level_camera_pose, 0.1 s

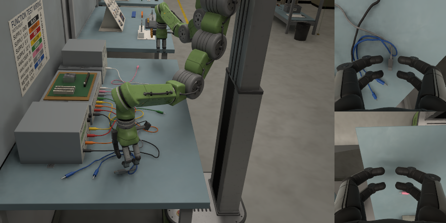R -7 695 1991, 0 100 0, 6 0 -100, 20, tips 19 -18 131, 18 18 131, -18 18 130, -18 -18 131. L -108 730 938, 0 100 1, 48 1 -88, 28, tips 18 22 131, 18 -22 130, -18 -22 131, -18 22 131. Base. Camera 781, 2 49 87, 100 -5 0
R498674748500600500506500400020t500500500i500500500m500500500r500500500 L473683485500600501548501412028t500500500i500500500m500500500r500500500 B500500500

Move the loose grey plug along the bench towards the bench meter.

Rr500499500 L473688483499600500549500413028i500499500r500501500
